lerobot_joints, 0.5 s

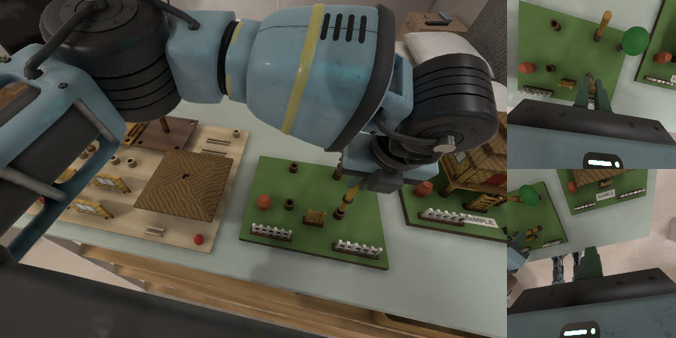R joints 13 130 27 111 128 -83 34, 421 -351 279, 0 -1 -100, -1 -100 1, 0. L joints 130 -7 -95 87 -93 85 -86, 461 -125 138, 27 0 -96, 0 -100 0, 11. Torso joints 388. Base. Head 11 51. Camera 195 15 465, 61 13 -78, 20 -98 0
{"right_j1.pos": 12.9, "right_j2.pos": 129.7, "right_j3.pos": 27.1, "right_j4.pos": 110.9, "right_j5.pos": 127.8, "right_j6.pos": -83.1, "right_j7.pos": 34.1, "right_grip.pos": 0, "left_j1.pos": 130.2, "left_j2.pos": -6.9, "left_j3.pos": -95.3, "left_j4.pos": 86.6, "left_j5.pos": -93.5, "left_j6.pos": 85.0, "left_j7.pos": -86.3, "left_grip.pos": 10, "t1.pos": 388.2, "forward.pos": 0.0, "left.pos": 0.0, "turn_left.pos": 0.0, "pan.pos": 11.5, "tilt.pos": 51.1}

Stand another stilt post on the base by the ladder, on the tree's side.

{"right_j1.pos": 12.9, "right_j2.pos": 129.7, "right_j3.pos": 27.1, "right_j4.pos": 110.9, "right_j5.pos": 127.8, "right_j6.pos": -83.1, "right_j7.pos": 34.1, "right_grip.pos": 0, "left_j1.pos": 129.6, "left_j2.pos": -6.8, "left_j3.pos": -96.0, "left_j4.pos": 87.4, "left_j5.pos": -94.1, "left_j6.pos": 84.5, "left_j7.pos": -85.4, "left_grip.pos": 0, "t1.pos": 388.2, "forward.pos": 0.0, "left.pos": 0.2, "turn_left.pos": 0.0, "pan.pos": 11.5, "tilt.pos": 51.1}
